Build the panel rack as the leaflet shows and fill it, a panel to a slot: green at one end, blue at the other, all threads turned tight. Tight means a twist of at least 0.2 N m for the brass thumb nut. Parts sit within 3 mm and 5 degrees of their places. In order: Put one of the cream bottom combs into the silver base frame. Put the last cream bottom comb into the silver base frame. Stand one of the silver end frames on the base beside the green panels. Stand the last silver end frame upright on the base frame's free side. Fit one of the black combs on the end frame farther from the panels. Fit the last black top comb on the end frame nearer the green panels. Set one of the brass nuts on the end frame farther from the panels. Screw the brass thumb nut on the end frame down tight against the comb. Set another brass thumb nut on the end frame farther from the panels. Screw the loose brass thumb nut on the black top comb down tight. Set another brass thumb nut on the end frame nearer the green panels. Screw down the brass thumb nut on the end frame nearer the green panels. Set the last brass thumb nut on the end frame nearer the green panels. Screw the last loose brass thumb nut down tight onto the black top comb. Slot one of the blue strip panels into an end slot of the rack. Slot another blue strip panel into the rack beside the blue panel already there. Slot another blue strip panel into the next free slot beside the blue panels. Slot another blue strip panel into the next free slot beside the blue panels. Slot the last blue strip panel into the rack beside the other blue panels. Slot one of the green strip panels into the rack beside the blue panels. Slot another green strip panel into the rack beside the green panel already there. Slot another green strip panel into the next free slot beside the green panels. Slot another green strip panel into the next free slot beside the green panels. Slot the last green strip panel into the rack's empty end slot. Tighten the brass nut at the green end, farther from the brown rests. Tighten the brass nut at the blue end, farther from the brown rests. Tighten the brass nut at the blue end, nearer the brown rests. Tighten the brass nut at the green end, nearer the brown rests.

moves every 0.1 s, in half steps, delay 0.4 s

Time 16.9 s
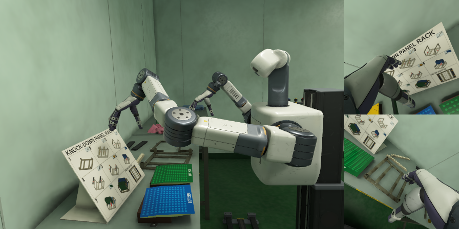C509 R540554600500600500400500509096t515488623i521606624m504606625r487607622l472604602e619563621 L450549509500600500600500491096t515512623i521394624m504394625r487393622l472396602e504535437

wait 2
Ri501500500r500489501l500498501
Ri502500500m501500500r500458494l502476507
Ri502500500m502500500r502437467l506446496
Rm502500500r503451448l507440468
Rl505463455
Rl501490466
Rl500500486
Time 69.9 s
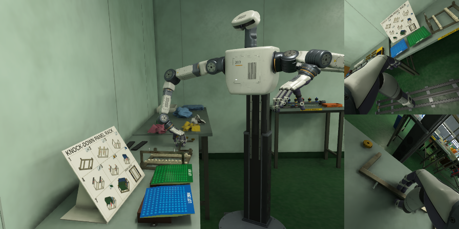C509 R509620680504600500599496490023t515525624i524564625m506562625r490540566l478539560e501502710 L618536505500600500600500508096t515512623i521394624m504394625r487393622l472396602e718497534

Rt501507500i500494500
Rt501507500i500497500
Rt501507500i500499500
Rt501505499i500497499
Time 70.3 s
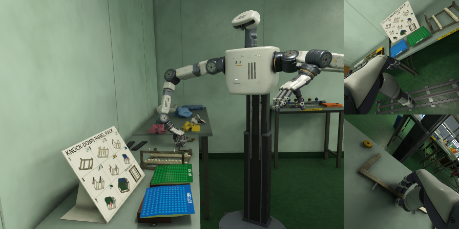C509 R509620680504600500599496490016t514529625i524559626m506559625r490540566l478539560e501502710 L618536505500600500600500508096t515512623i521394624m504394625r487393622l472396602e718497534

Rt501511497i499493498m500497499r500500499l501501499
Rt502517494i498490496m500494498r500500497l501500497
Rt502521492i497488495m500493497l501500497
R503504499r500500497l501500497
R503488499t502520493i497487495m500495498r500500497l501500497
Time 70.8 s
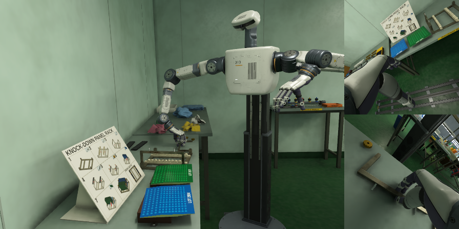C509 R509620680504600500599496490011t515532626i524557626m506561625r490540566l478539560e501501710 L618536505500600500600500508096t515512623i521394624m504394625r487393622l472396602e718497534

R503462499498500499500r500500497
R500434500r500500497l500500498
R500416500
R501404498501498503500t505518494m499492496r500501497l500501498
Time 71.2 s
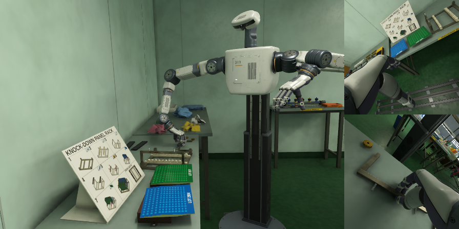C509 R509620680504600500599496490007t515534624i524556626m506557623r490540563l479539557e501502710 L618536505500600500600500508096t515512623i521394624m504394625r487393622l472396602e718497534

R499398497500494507500
R502402494501480520500
R501414488501464537500r499501499l500501499
R501434481497456547500
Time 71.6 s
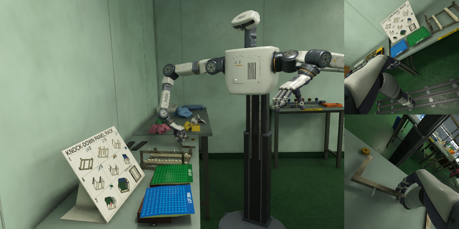C509 R509610680504600499599496490007t513535624i525555626m507559625r490540560l479539554e499490709 L618536505500600500600500508096t515512623i521394624m504394625r487393622l472396602e718497534

R500460476494458544500
R496478473493462539500m499492496r500501499l500501499e492448441
R494488474491466535500e483460425
R495494475490470529500e487478448
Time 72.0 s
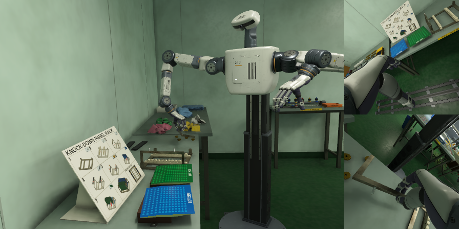C509 R508591679489599500599511504007t513535624i525555626m506559624r490541557l479540552e499466704 L618536505500600500600500508096t515512623i521394624m504394625r487393622l472396602e718497534

R498498474488472525500t506519493r500502499e501502506
R495500475488474525500e512522550
R491500477486472527500
R488502472480466533500
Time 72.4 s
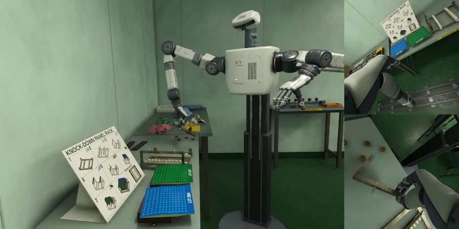C509 R506584674462592488587539528007t513535624i525555626m506559624r490542556l478542551e497453692 L618536505500600500600500508096t515512623i521394624m504394625r487393622l472396602e718497534

R484504463474458538500
R482504456470454540500
R481504453466452540500
R482504456464454536500
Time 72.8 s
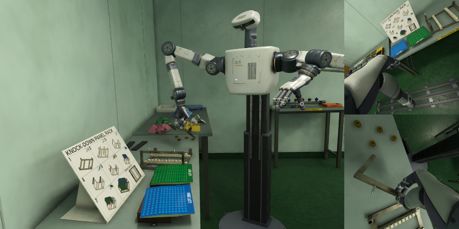C509 R505584668451583473573556540007t514535624i525556626m506558624r490543556l478542551e499456697 L618536505500600500600500508096t515512623i521394624m504394625r487393622l472396602e718497534

R482504459463456530500
R481504460462458527500
R483506462463458523500
R482508463463460518500
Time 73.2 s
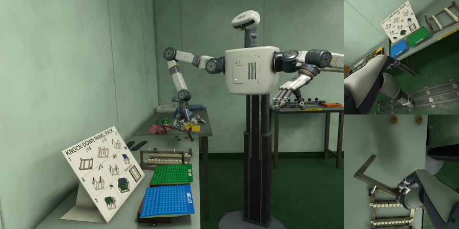C509 R502584659445560442542580543007t514535624i525556626m506558624r490543556l478542551e502465709 L618536505500600500600500508096t515512623i521394624m504394625r487393622l472396602e718497534

R482510463463462516500
R485520468468466512500t505518494i496486495m500492496
R491532474474474509500
R494530484485484504500
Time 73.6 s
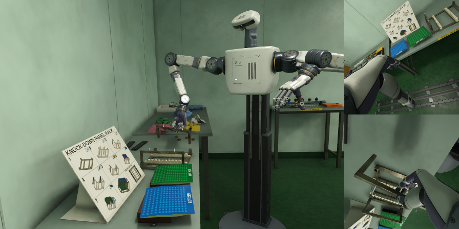C509 R498584650457531415515595527007t514535624i525556626m506558624r490543556l478542551e503472714 L618536505500600500600500508096t515512623i521394624m504394625r487393622l472396602e718497534

R500516493492492502500
R501502498
hold
hold
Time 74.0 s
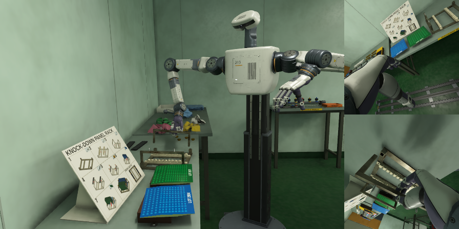C509 R496588643476508403502600508007t515535624i524556626m506558624r490543556l478542551e501482713 L618536505500600500600500508096t515512623i521394624m504394625r487393622l472396602e718497534

R502504501505506493500
R503510502508510488500
R504508501
R503502499502504497500
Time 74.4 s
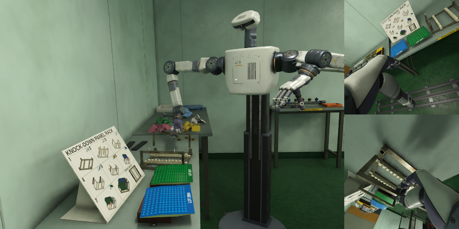C509 R496590642479504402501600504007t515535624i524556626m506557623r490543556l478542551e501486712 L618536505500600500600500508096t515512623i521394624m504394625r487393622l472396602e718497534

hold
hold
hold
R500508500
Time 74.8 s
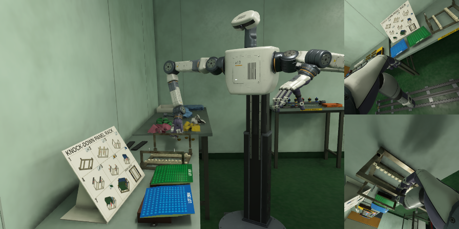C509 R496591642475509403506600507007t515535624i524556626m506557623r490543556l478542551e501485712 L618536505500600500600500508096t515512623i521394624m504394625r487393622l472396602e718497534

R500514500
R502518501
R502516501498502499500
hold
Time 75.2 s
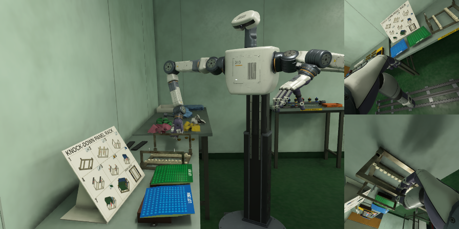C509 R496591642475509404507599507007t515535624i524556626m506557623r490543556l478542551e501485712 L618536505500600500600500508096t515512623i521394624m504394625r487393622l472396602e718497534

R500504500
hold
hold
hold
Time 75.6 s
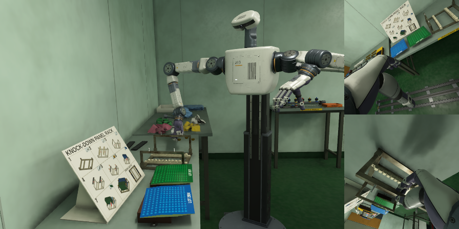C509 R496594642474509404507600507007t515535624i524556626m506557623r490543556l478542551e500488711 L618536505500600500600500508096t515512623i521394624m504394625r487393622l472396602e718497534

R500508500t504518494i497485494m500494498
R500518500502500501500
R500526500
R500524500
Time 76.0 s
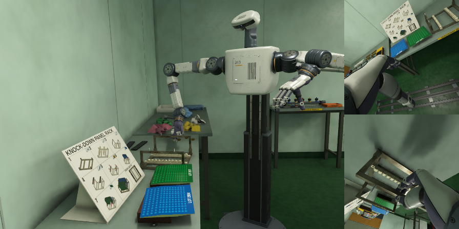C509 R496595642474508404507600507007t515535625i524556626m506557623r490543556l478542551e500489711 L618536505500600500600500508096t515512623i521394624m504394625r487393622l472396602e718497534

R500516500
R499504502499500502500
R500500500
R500500500
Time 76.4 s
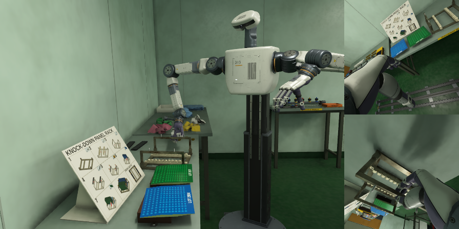C509 R496598642474509404507599507007t515534625i524555626m506557624r490543556l478542551e500492710 L618536505500600500600500508096t515512623i521394624m504394625r487393622l472396602e718497534

hold
Rt502510497i498493497m500497498
Rt500501500i500500501m500500501
Rt500498500i500502500m500502500
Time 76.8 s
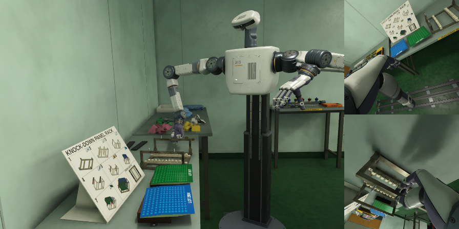C509 R496600642474508404506600507007t515534625i524555626m506557624r490543556l478542551e500494710 L618536505500600500600500508096t515512623i521394624m504394625r487393622l472396602e718497534

Rt500496500i500504500m500504500
Rt500491499i501513498m500511500r500499502l500499501
Rt500480499i501528496m500523501r500496504l501497503
Rt500479499i499528496m500522501r500499505l500499504
Rt500486500i499517499r500499503l500499503
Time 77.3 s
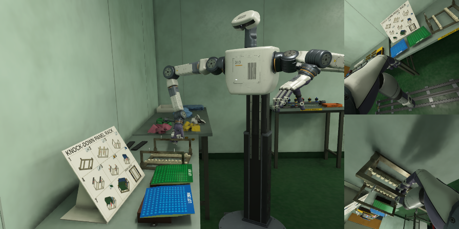C509 R496600642474508404506600507010t515532625i524557627m506559624r490543556l478542551e499494710 L618536505500600500600500508096t515512623i521394624m504394625r487393622l472396602e718497534

Ri499504501r500501504l500501504
hold
Rr500501503
Rr500500502l500500501
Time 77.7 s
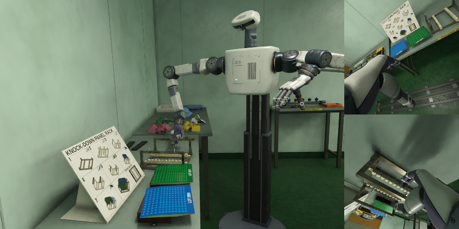C509 R496600642474508404506600507055t515512624i524584624m506582625r490541560l478540554e499494710 L618536505500600500600500508096t515512623i521394624m504394625r487393622l472396602e718497534

hold
Rr500499501l500499501
R503500509r500499501
R509498530
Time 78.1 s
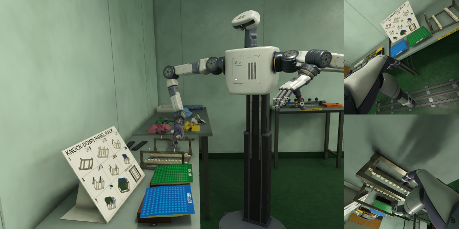C509 R496600642474508404506600507060t515509624i523585626m506584625r490542564l478540558e499494710 L618536505500600500600500508096t515512623i521394624m504394625r487393622l472396602e718497534

R513490545r500499501l501500501
R513478552
R512458547
R511438534
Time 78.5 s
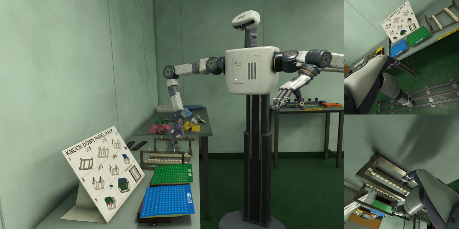C509 R497600643474508404506600507060t515509624i523584626m506584625r490541565l478539559e500494710 L618536505500600500600500508096t515512623i521394624m504394625r487393622l472396602e718497534

R507422522
R504414512
R503418507
R501434503
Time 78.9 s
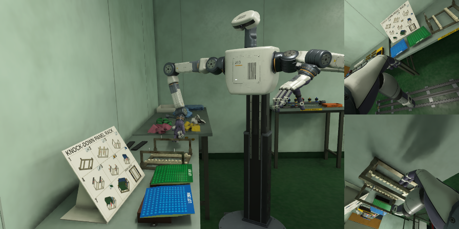C509 R499594653474508404506600507060t515509624i523584626m506584625r490540566l479540559e500488712 L618536505500600500600500508096t515512623i521394624m504394625r487393622l472396602e718497534

R500458500
R500480500
hold
hold
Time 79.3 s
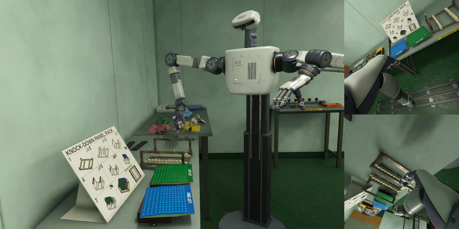C509 R500578655474509404506600507060t515509624i523584626m506584625r490540566l479540559e504471714 L618536505500600500600500508096t515512623i521394624m504394625r487393622l472396602e718497534

hold
hold
B500500498
B500500490
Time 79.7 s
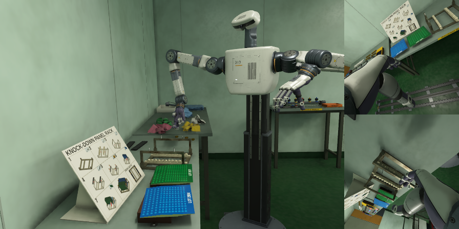C509 R500574656474508404506600507060t515509624i523584626m506584625r490540566l479540559e506465714 L618536505500600500600500508096t515512623i521394624m504394625r487393622l472396602e718497534

B499500474
B498499458
B498499445
B498499437
B499499434
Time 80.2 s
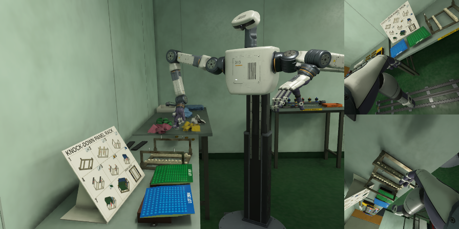C509 R500574657473508404506600507060t515509624i523584626m506584625r490540566l479540559e506465715 L617536505500600500600500507096t515512623i521394624m504394625r487393622l472396602e716497533

B499499438
B499499447
B499499459
B499499476
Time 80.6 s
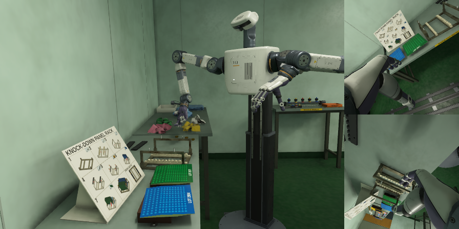C509 R504574678458508410507600506060t515509624i523584626m506584625r490540566l479540559e519465734 L595536509500600500600500491096t515512623i521394624m504394625r487393622l472396602e698497521

hold
hold
hold
hold
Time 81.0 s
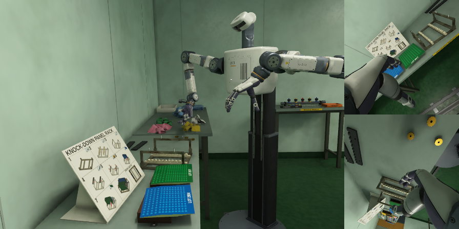C509 R511574698444508418508600504060t515509624i523584626m506584625r490540566l479540559e535465751 L573536517500600500597500475096t515512623i521394624m504394625r487393622l472396602e676497512

hold
R499500502
hold
hold
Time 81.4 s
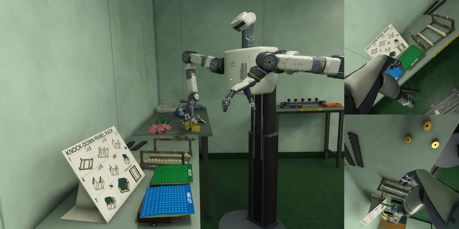C509 R512574700442508419508600504060t515509624i523584626m506584625r490540566l479540559e537465753 L571536517500600500597500474096t515512623i521394624m504394625r487393622l472396602e675497511

hold
R488504497505518496500
R473508496510536492500
R466510494511548488500
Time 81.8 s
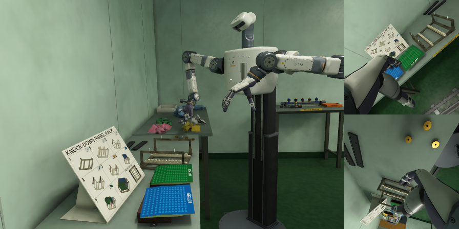C509 R512574700442508419508600504060t515509624i523584626m506584625r490540566l479540559e537465753 L571536518500600500597500474096t515512623i521394624m504394625r487393622l472396602e675497511

R464510492513552485500
R461510493512556482500e476510489
R457512492511560481500e460514480
R454516493509562480500e457522478
